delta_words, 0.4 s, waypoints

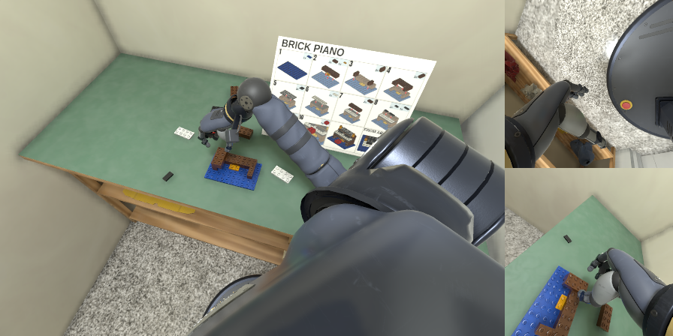R -101 539 411, 0 100 0, -96 0 27, 28, tips 15 17 124, 15 77 125, 6 43 74, -10 40 65, -21 39 60. L -184 975 -268, 65 66 -38, 69 -72 -8, 96, tips 15 12 123, 21 -106 124, 4 -106 125, -13 -107 122, -28 -104 102. Base. Head -43 58. Camera 1435, 0 85 53, 100 0 0

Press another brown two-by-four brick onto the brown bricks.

R left 1 up 36 tipaway 0 open 1t500500500i500500500m500500500r500500501l500500500 L right 0 B500500500
